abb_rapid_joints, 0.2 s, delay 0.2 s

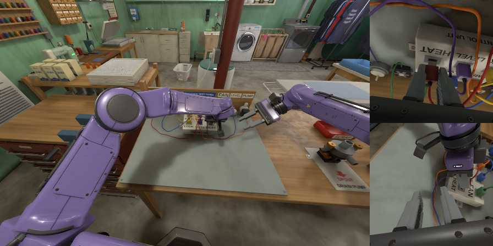R joints 121 43 50 73 17 -93 89, 563 -177 149, -16 77 -62, 82 46 35, 33. L joints 123 -7 50 70 85 64 -119, 639 -48 79, 57 6 -82, -10 100 0, 23. Torso joints 662. Base. Camera 132 13 524, 72 12 -69, 17 -99 0
T_ROB_R: MoveAbsJ [120.8,42.8,50.2,73.0,17.0,-93.1,88.8], vmax, fine, tool0;
T_ROB_R: g_MoveTo 32.8;
T_ROB_L: MoveAbsJ [122.6,-7.1,49.7,70.2,84.5,64.4,-118.8], vmax, fine, tool0;
T_ROB_L: g_MoveTo 22.8;
Set_torso [662.0];
Set_base [0.0,0.0,0.0];

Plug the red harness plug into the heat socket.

T_ROB_R: MoveAbsJ [120.8,42.8,50.2,73.0,17.1,-93.1,88.8], vmax, fine, tool0;
T_ROB_L: MoveAbsJ [121.7,-7.2,49.2,70.4,83.9,63.5,-117.5], vmax, fine, tool0;
T_ROB_L: g_MoveTo 0.0;
Set_base [-0.2,0.0,0.0];
